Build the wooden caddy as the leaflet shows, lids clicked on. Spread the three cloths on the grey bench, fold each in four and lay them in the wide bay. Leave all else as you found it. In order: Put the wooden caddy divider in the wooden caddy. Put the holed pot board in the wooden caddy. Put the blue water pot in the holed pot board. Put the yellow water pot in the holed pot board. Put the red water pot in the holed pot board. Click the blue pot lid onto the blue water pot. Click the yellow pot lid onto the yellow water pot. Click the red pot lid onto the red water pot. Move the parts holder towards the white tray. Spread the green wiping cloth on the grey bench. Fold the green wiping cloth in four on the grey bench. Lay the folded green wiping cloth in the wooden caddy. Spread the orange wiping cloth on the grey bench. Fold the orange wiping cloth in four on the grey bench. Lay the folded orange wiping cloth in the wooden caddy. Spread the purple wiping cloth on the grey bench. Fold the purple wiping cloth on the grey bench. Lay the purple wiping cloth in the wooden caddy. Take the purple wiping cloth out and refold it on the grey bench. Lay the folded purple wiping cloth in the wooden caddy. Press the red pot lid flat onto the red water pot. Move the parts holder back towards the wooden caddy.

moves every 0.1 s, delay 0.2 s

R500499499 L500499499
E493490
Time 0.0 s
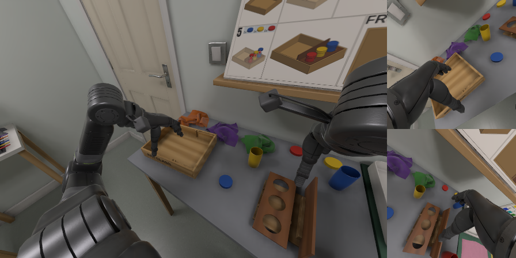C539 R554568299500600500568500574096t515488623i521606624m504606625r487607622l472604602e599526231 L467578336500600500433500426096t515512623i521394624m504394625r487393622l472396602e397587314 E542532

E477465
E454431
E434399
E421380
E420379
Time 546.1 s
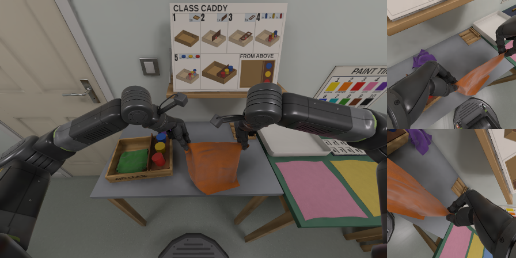C544 R542594328523595480499521598000t514539625i524547625m507549626r490543556l478542550e608553295 L491593328538586467481472406000t516461626i525451625m507451627r490457556l478458551e397573300 E500542

R505498500500500503500 L506493497502499503500
R506498499500499503500 L507492497502499503500
R507497499500499503500 L507491497502499504500
R507497499501499503500 L508491496502499504500
R508497500501499503500 L508491496502500504500
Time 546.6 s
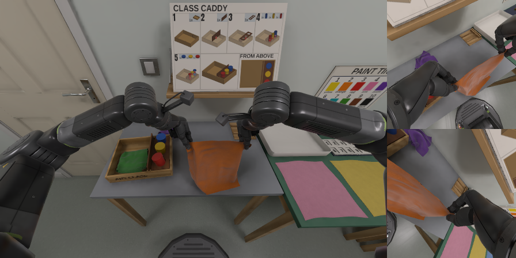C544 R544593328520596480498521598000t514539625i524547625m507549626r490543556l478542550e610554292 L493591327535588470483474405000t516461626i525451625m507451627r490457556l478458551e399571303 E500542

R509498499500499503500 L509491496502500503500
R510498499 L510493496
R511499498 L512495496
R511498498 L512496496
R511498498 L511496496
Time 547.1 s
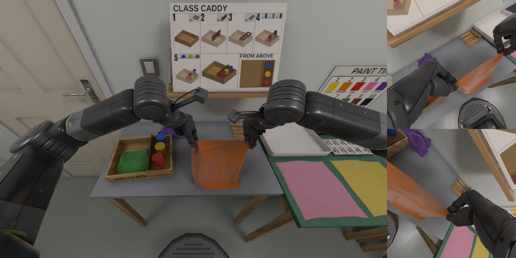C544 R549593328515597480495521598000t514539625i524547625m507549626r490543556l478542550e615555287 L498587326530591473486476404000t516461626i525451625m507451627r490457556l478458551e406567307 E500542

R510498498 L510496496
R509498498 L510496496
R509498498 L509496496
R508498499 L508496496
R507499499 L507497497
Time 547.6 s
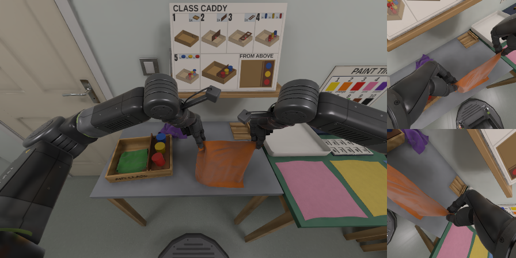C544 R555592328515597480495521598000t514539625i524547625m507549626r490543556l478542550e619555282 L504585324530591473486476404000t516461626i525451625m507451627r490457556l478458551e412565310 E500542

R505499499 L506497497
R503499498
hold
hold
hold
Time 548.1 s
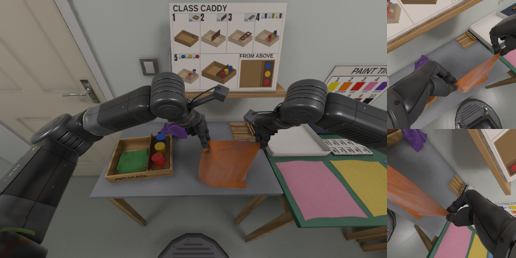C544 R558592328515597480495521598000t514539625i524547625m507549626r490543556l478542550e621555279 L507585323530591473486476404000t516461626i525451625m507451627r490457556l478458551e415565312 E500542

hold
hold
R499498499
hold
hold
L499499499
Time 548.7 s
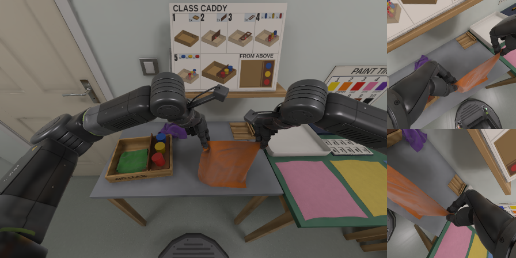C544 R558592328515597480495521598000t514539625i524547625m507549626r490543556l478542550e621555279 L507585323531591473486476404000t516461626i525451625m507451627r490457556l478458551e415565312 E500542

hold
hold
R498499499
hold
hold
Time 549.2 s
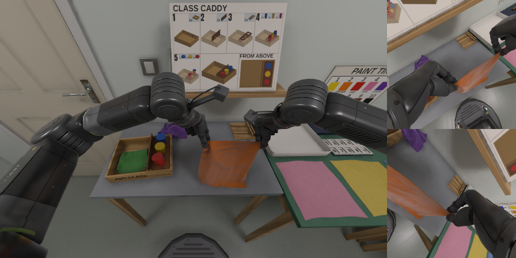C544 R558592328515597480495521598000t514539625i524547625m507549626r490543556l478542550e621555279 L508585323531591473486476404000t516461626i525451625m507451627r490457556l478458551e415565312 E500542

hold
hold
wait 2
L499499499
R500499501 L500500502
R501499502501500500500 L501502505501500500500
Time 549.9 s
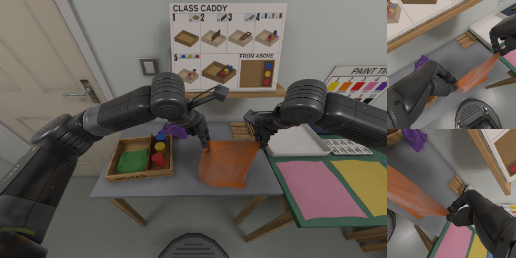C544 R558592328515597480495521598000t514539625i524547625m507549626r490543556l478542550e621555279 L508585323531591473486476404000t516461626i525451625m507451627r490457556l478458551e415565312 E500542

R502500504 L502503507
R502500504502500500500 L503504509501499500500
R502500505 L503504510502499500500
R503500505e500497499 L503505511
R503501506501500500500 L503506511
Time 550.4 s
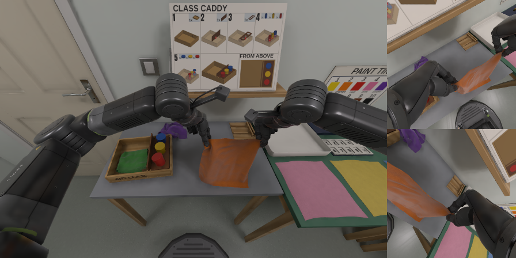C544 R559593330515597482495519598000t514539625i524547625m507549626r490543556l478542550e622555278 L509586327530592474486477404000t516461626i525451625m507451627r490457556l478458551e416565312 E500542

R503502507502500500500 L503507511501500499500
R502504508 L502509511
R502506509 L501510510
R501507509 L500511510501500500500
R501507508 L500511509
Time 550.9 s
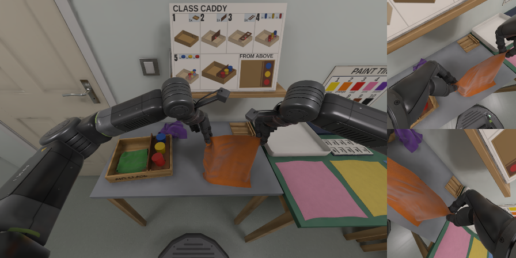C544 R561594334515597483495518598000t514539625i524547625m507549626r490543556l478542550e622555278 L511591334531592475486479403000t516461626i525451625m507451627r490457556l478458551e418567312 E500542

R501506508 L500511509
R501506508 L500510508e500502500
R501505508 L500509508
R500505507 L500508507
R500504506 L500507506
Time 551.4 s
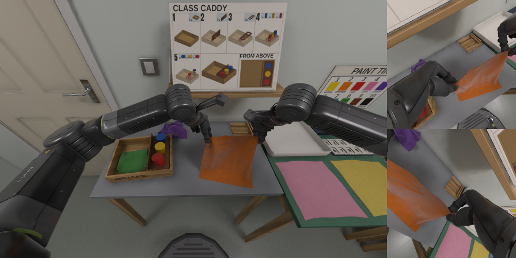C544 R562598339515597483495518598000t514539625i524547625m507549626r490543556l478542550e621557279 L512597339531592476486479403000t516461626i525451625m507451627r490457556l478458551e418570311 E500542

R500503504 L500506505
R500501502
hold
hold
hold
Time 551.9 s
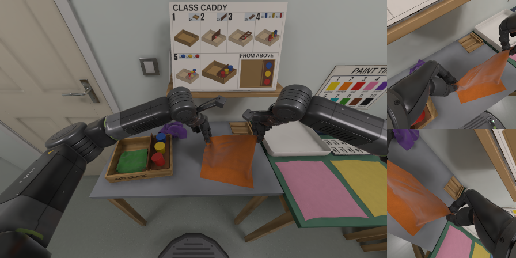C544 R563600342515597483495518598000t514539625i524547625m507549626r490543556l478542550e620558280 L512600342531592476486479403000t516461626i525451625m507451627r490457556l478458551e419571311 E500542

hold
hold
hold
hold
hold
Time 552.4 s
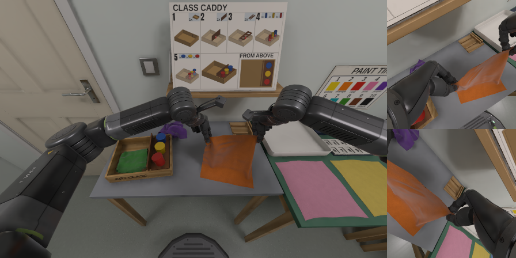C544 R563600342515597483495517598000t514539625i524547625m507549626r490543556l478542550e620558280 L512600342531592476486479403000t516461626i525451625m507451627r490457556l478458551e419571311 E500542

hold
R500502502501501500500 L500503503501500499500
R501506505501502500500 L500507507502501499500
R501510507502503500500 L501511510502501499500
R501511508502503500500 L501511512503501498500
R502513509503503501500 L502513513504501497500
R502513510503503501500 L501514514504501497500
R502514511503504500500 L501516515504501498500
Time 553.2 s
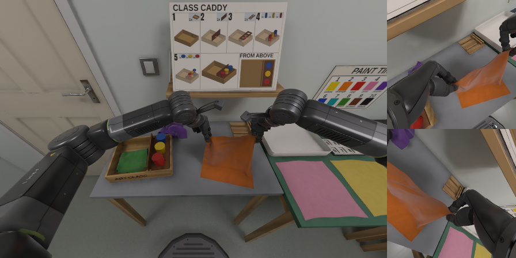C544 R563604345514598485499515599000t514539625i524547625m507549626r490543556l478542550e620560280 L513604346532592478485483403000t516461626i525451625m507451627r490457556l478458551e419574311 E500542

R502515512503504500500 L502516516505501498500
R502516512503504501500e498503502 L503517517505501497500
R503517512503504501500e497506502 L502517518505501497500
R503516513504504500500e497506503 L502518518505501497500
R503518513503504500500e496509504 L502519518506501497500
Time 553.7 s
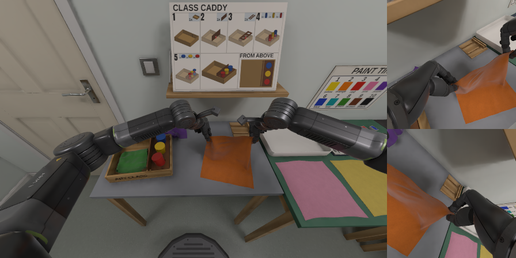C544 R565613351512599489505511599000t514539625i524547625m507549626r490543556l478542550e619563281 L515613355536592484482491402000t516461626i525451625m507451627r490457556l478458551e419579309 E500542

R503518514504504501500 L502519519505501496500
R503517513504504501500 L503517519505501497500
R503518513503504500500 L503518519505501497500
R503517513502503500500 L503518517
R502517512 L502517518502500499500
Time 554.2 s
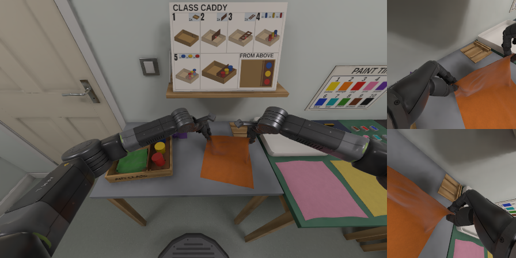C544 R567622358510599493512506599000t514539625i524547625m507549626r490543556l478542550e617567283 L516622364540591490480499402000t516461626i525451625m507451627r490457556l478458551e422585308 E500542

R503516511 L503516517e514501502
R503516510 L503516517
R502514509 L503513515
R501513509 L502513514
R501511508 L501512513
